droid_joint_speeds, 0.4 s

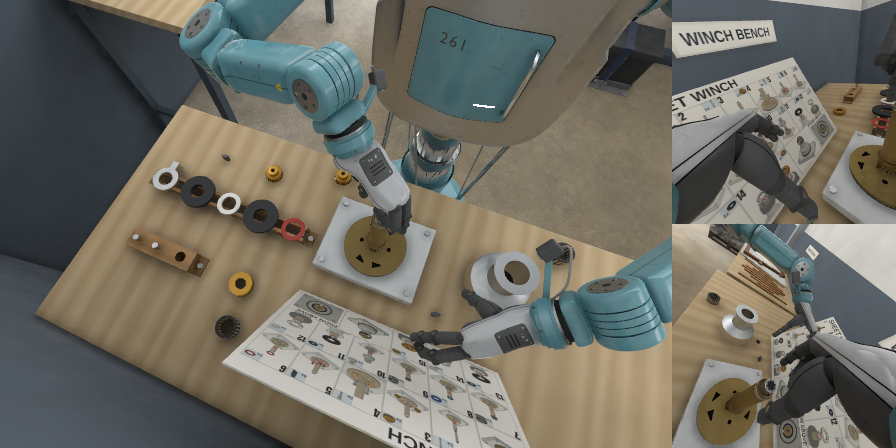R joints 66 36 -58 120 66 -76 13, 424 -55 226, 2 2 -100, 50 87 3, 50, tips 15 5 126, 22 92 128, 5 49 103. L joints 54 39 -52 92 78 -51 14, 533 99 156, -15 -48 -86, -87 48 -11, 96, tips 15 12 123, 21 -106 124, 4 -106 125. Torso joints 367. Base. Camera 643 -20 725, -32 -17 -93, -39 92 -4

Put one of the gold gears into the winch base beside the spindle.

[0.00, 0.00, 0.00, 0.00, 0.00, 0.00, 0.00, 0.25, 0.000, -0.010, -0.004, -0.009, 0.008, -0.004, 0.001, 0.002, -0.026, 0.00, 0.00, 0.00, 0.00, 0.00, 0.00, 0.00, 0.00, 0.000, 0.000, 0.000, 0.000, 0.000, 0.000, 0.000, 0.000, 0.000, 0.000, 0.000, 0.000, 0.000]
